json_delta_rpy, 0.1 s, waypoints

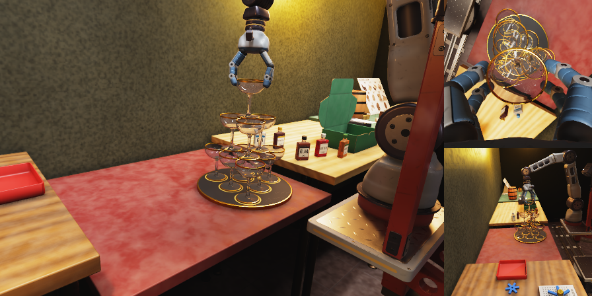R 742 75 357, -7 10 -99, 82 57 0, 79, tips 19 -49 147, 18 46 147, -18 45 147, -18 -49 147. Camera 100 741 412, 72 -63 -28, -65 -76 5

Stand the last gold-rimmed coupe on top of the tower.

{"arm": {"position": {"x": -0.1, "y": 0.1, "z": 8.1}, "rotation": {"roll": -0.1, "pitch": 0.1, "yaw": -0.5}, "grip": 0.66, "thumb": {"thumb_x": 0.0, "thumb_y": -4.1, "thumb_z": 0.0}, "index": {"index_x": 0.0, "index_y": 3.7, "index_z": -0.2}, "middle": {"middle_x": 0.0, "middle_y": 3.7, "middle_z": -0.2}, "ring": {"ring_x": 0.0, "ring_y": -3.1, "ring_z": -0.2}}}
